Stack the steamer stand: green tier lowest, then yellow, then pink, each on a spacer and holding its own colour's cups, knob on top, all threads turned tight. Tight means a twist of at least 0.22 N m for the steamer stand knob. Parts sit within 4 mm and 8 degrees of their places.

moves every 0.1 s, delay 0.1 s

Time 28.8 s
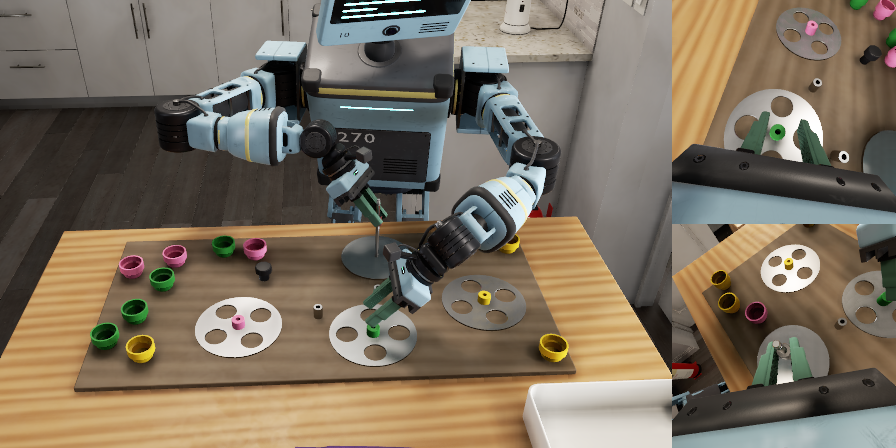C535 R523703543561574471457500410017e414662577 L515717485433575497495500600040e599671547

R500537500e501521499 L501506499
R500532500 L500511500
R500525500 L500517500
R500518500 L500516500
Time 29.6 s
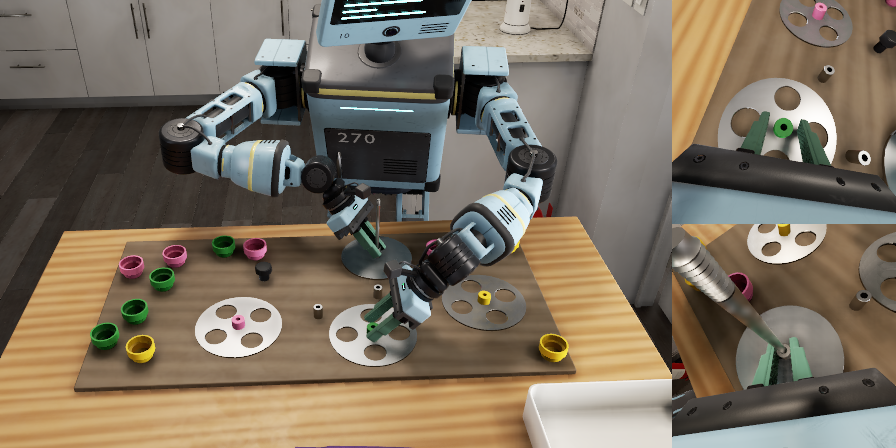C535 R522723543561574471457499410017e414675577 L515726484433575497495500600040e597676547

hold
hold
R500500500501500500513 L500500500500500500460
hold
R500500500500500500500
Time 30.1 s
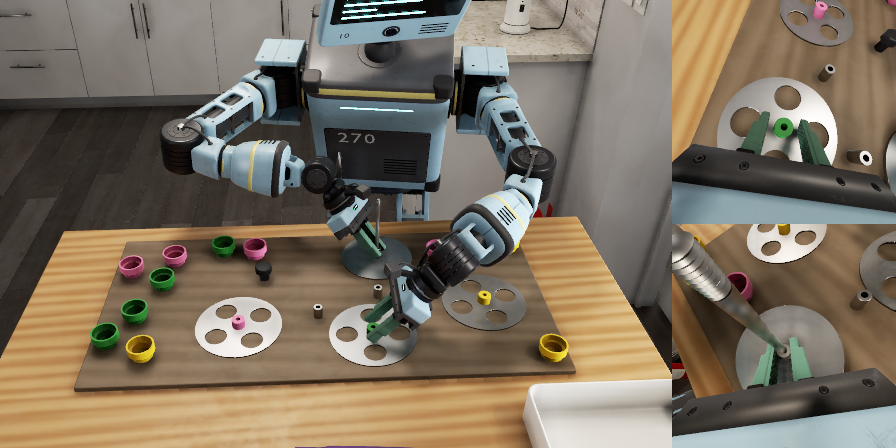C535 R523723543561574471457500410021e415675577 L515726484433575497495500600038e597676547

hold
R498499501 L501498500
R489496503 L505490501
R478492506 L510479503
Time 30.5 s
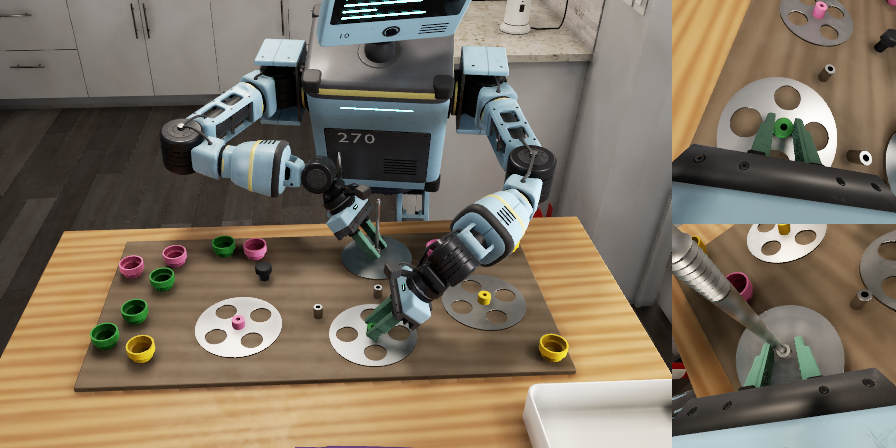C535 R522723543561574472457500410030e414675577 L515726484433575497495500600025e598676547

R465489506500504500500e470490524 L514466507
R454488503500510500532e465489532 L516457513
R448489497500514500500e464492537 L514453519
R446492491500516500500e469493537 L511455526
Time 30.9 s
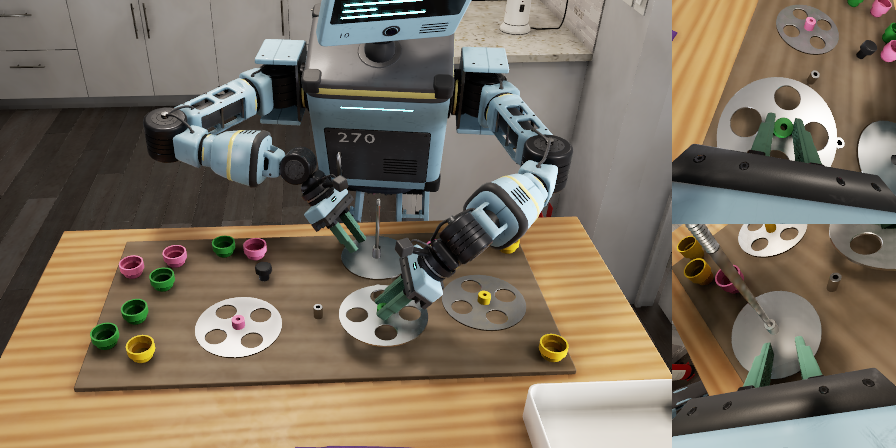C535 R508718545558574467451500413038e403672587 L521713487433574497495500600025e606669548

R446494486500517500500 L507459532
R446495482500518500500 L504461536
R447497479500518501500 L502465540
R448498477500517501500 L501470544e522478513
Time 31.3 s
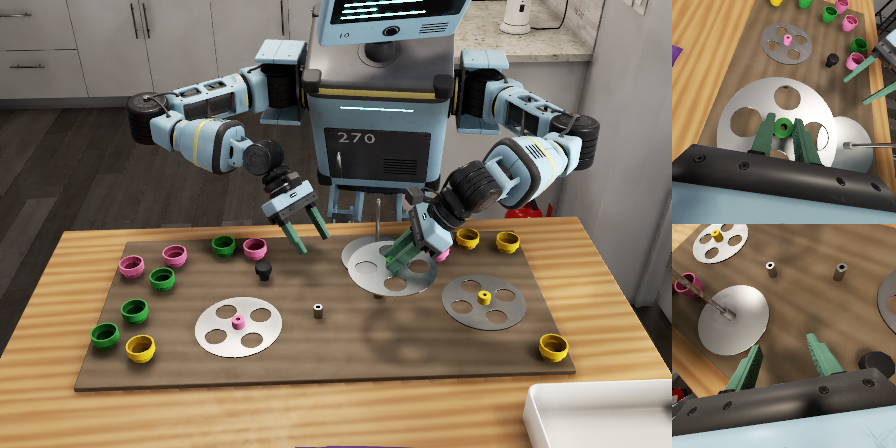C535 R484715539549574453431500428062e390670603 L524694500433574496495500600025e618659552

R449499475500517500500 L500476547
R449499474500518500500 L499481549
R450500473501518501500 L499491552
R451497470500518501500 L498495552500500500500
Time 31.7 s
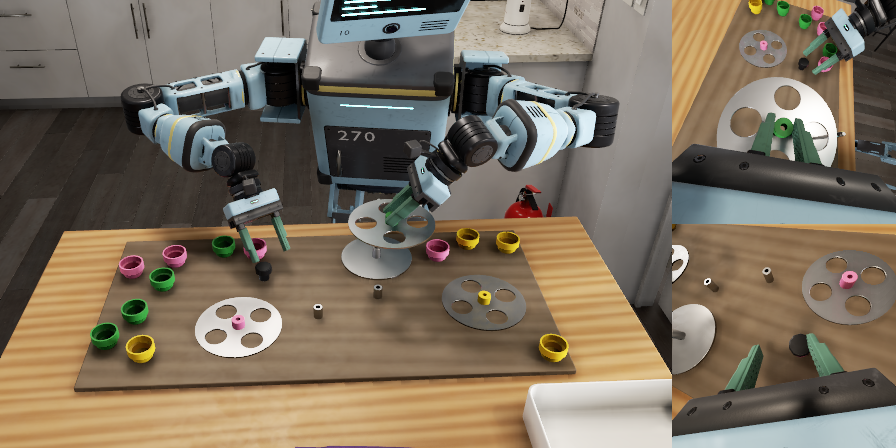C535 R462715529535574443414500448062e386669613 L524683520433574496495500600025e628651558

R451497469500518500500 L496501547e510489510
R451498469500518500500e501497497 L493506540
R452497468500518501500e502495494 L490509526
R454496466499518501500e505496489 L490508512
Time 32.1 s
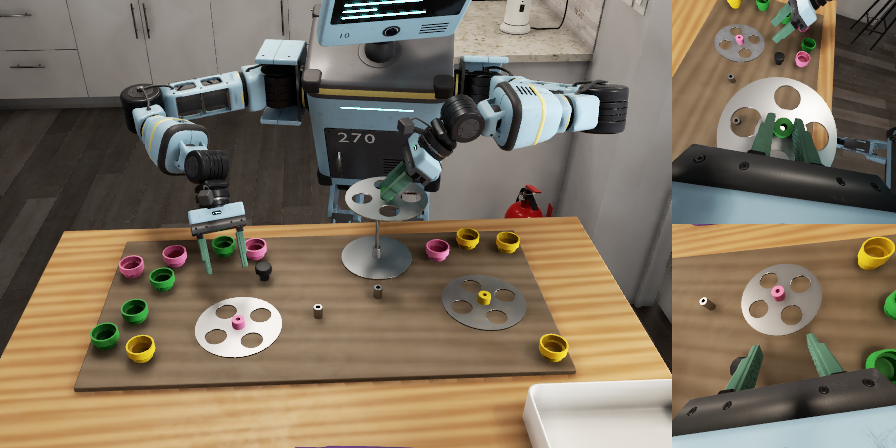C535 R440714516518575436404501473062e385669614 L522683540433574496495500600025e633647563

R455499466500518500500 L494507504
R455498466500517500500
R455499467500517501500
R455499466499518501500
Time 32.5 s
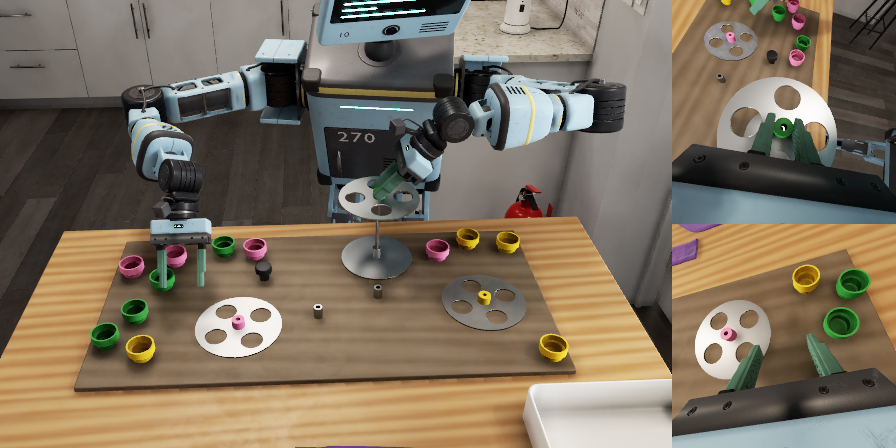C535 R420712501501575433400501499062e388668608 L519686544433574497495500600025e631646562

R456500465499518501500
R457501466500516501500e518498471
R461502468500511501500
R466503472500506500500
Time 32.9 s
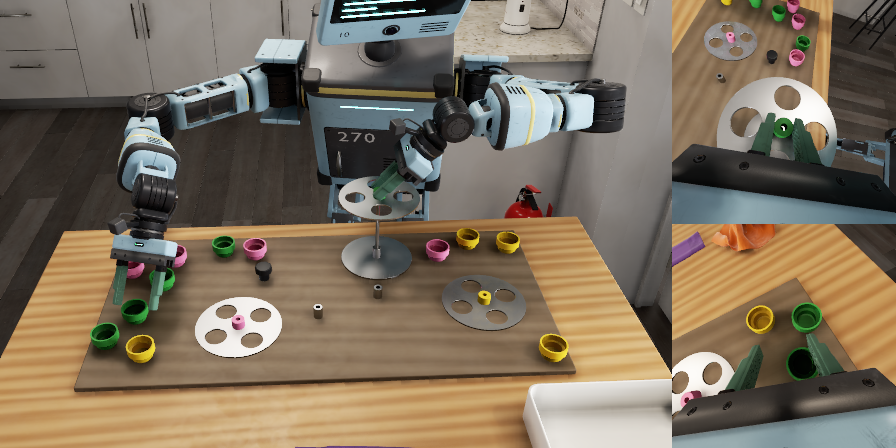C535 R400712487484575435403500525062e394669598 L519686544433574497495500600025e631646562

R476507480
R486507487
R494505493
hold
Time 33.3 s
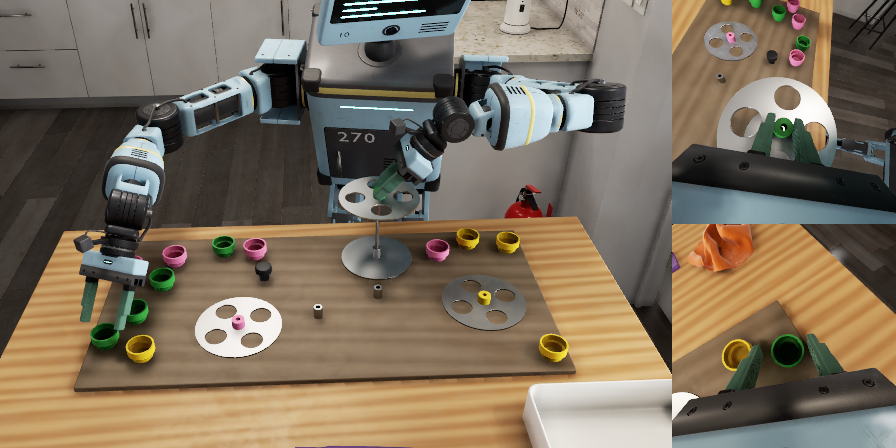C535 R389714478481575437405501530062e400670590 L519686544433574497495500600025e631646562

hold
hold
L499501499
L498502499
L499504499
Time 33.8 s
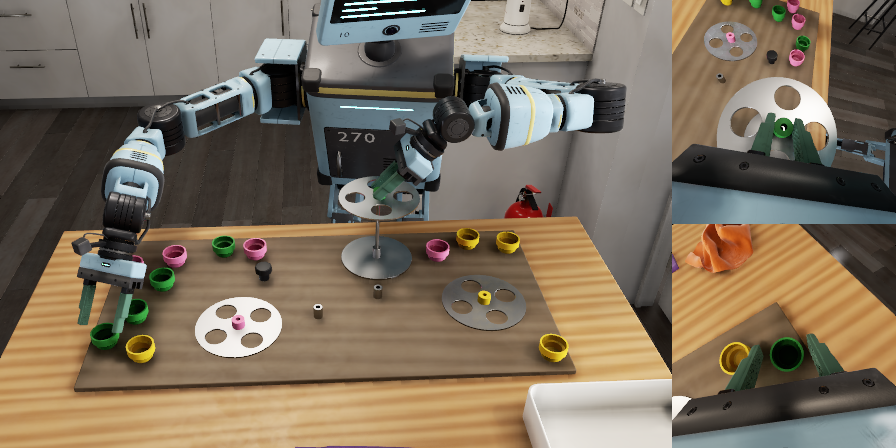C535 R389715477480575436405500530062e401671589 L519686544433574497495500600025e631646562

L500505500
L500505500
L500505500
hold
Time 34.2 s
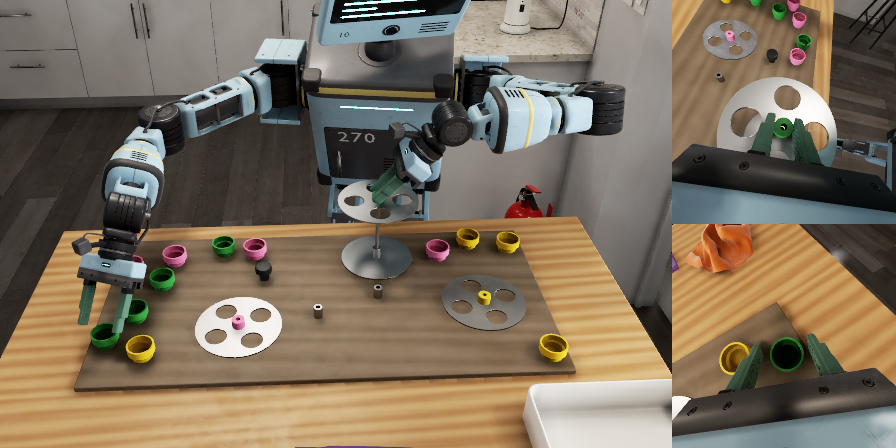C535 R389715477480575436405500530062e401671589 L518688543433574497495500600025e631647561

hold
hold
L500508500
L500518500
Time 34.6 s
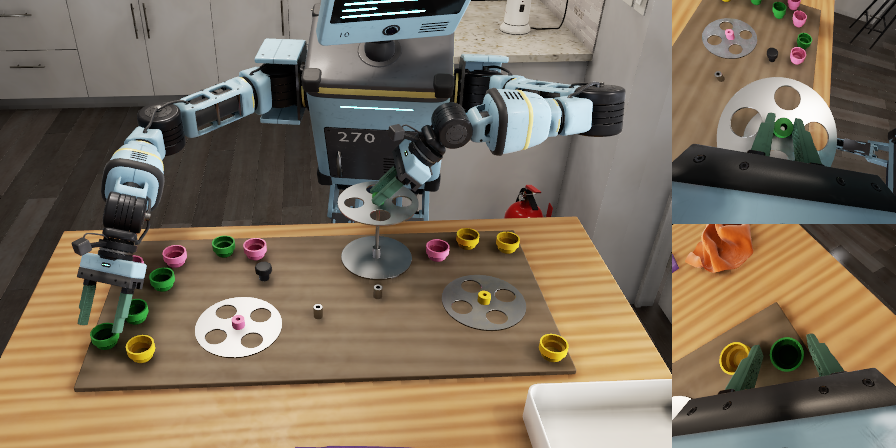C535 R389715477480575436405500530062e401671589 L518689543433574497495500600025e631647561

L500527500
L500533500
L500537500
L501539500
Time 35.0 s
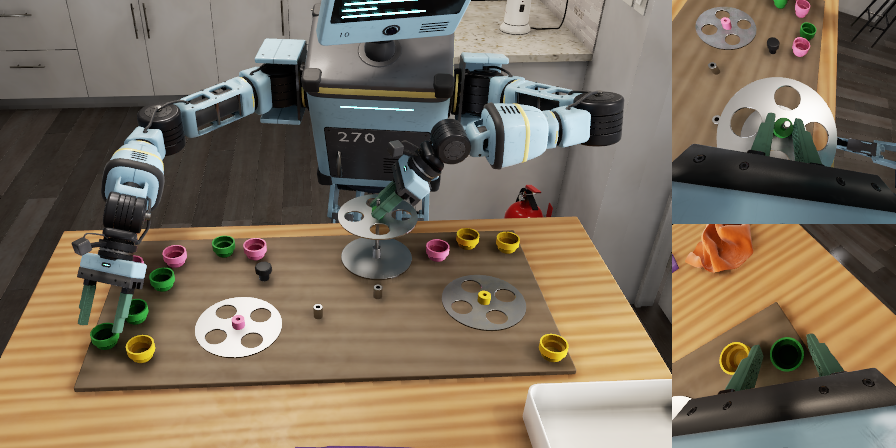C535 R389715477480575436405500530062e401671589 L518700543433574497495500600025e631652560

R500504500 L501534500e499513497
R500509501 L500527500e497509497
R500511501 L500519500
R500510501 L500512500
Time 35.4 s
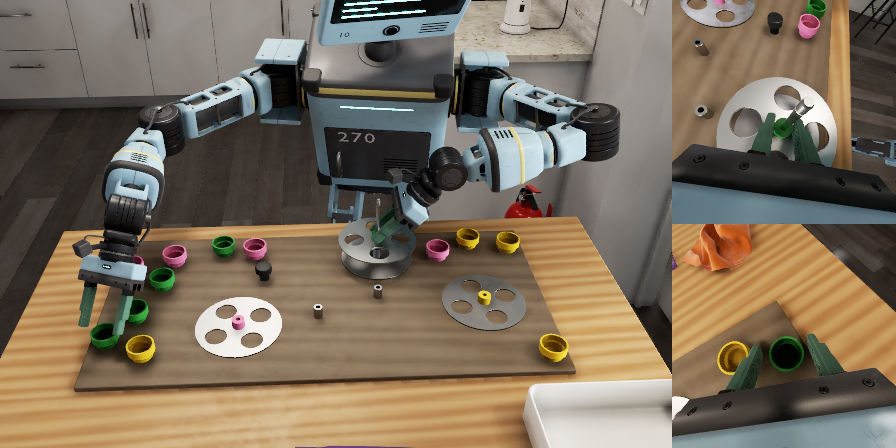C535 R389717477480575436405500530062e401671589 L519715543433574497495500600025e630658558

R500507500 L500506499
R500506500 L500503500
hold
hold
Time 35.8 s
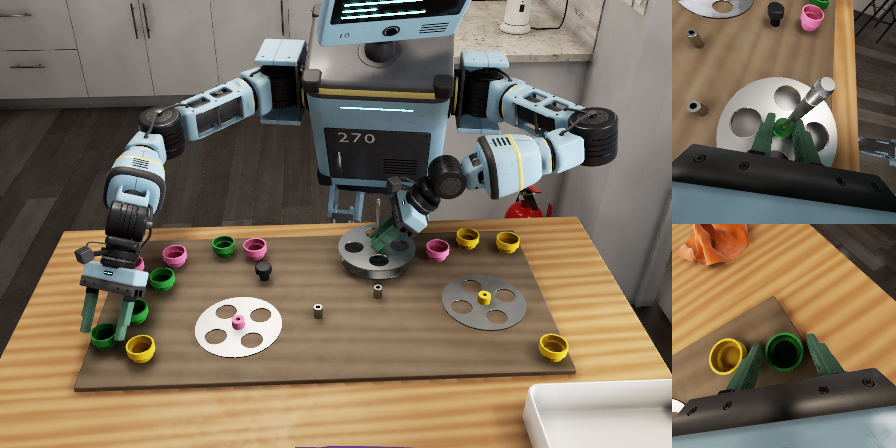C535 R389720477480575436405500530062e401673589 L519718543433574497495500600025e629660558

R500500500499500500483 L500501500500500500512
hold
hold
hold
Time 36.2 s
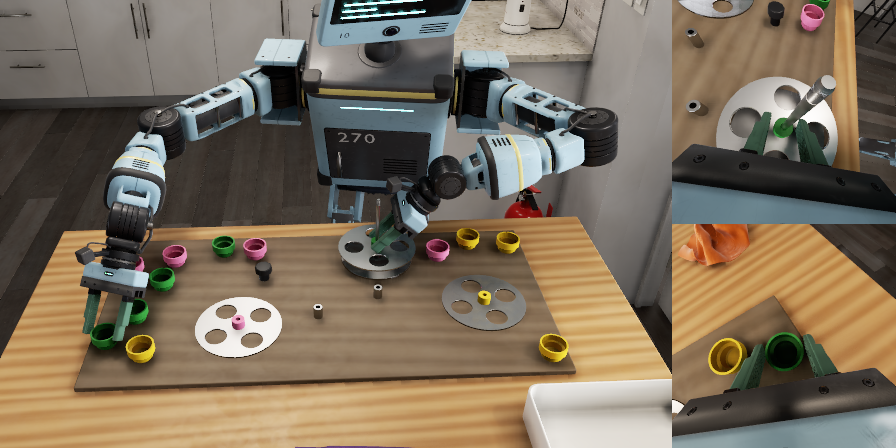C535 R389720477480574436405501530048e401673589 L519718543433574496495500600037e630661558

R501498500 L502499500
R505489502501497500500 L510495499500498500500
R511480506500493500500 L521490496500494500500
R523475515500488500500 L534489490500489500500
